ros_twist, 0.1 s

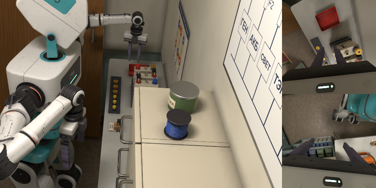R 261 -270 288, 0 0 -100, 0 100 0, 128. L 273 638 179, 0 0 -100, 100 1 0, 40. Base. Camera 626 -1148 1253, -13 80 -59, 97 22 9

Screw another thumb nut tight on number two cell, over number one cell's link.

right_twist: {linear: {x: 0.000, y: 0.000, z: 0.000}, angular: {x: 0.00, y: 0.00, z: 0.00}}
right_gripper: {position: 0.128}
left_twist: {linear: {x: -0.165, y: -0.056, z: -0.182}, angular: {x: 0.03, y: 0.01, z: 1.23}}
left_gripper: {position: 0.040}
cmd_vel: {linear: {x: 0.000, y: 0.000}, angular: {z: 0.00}}
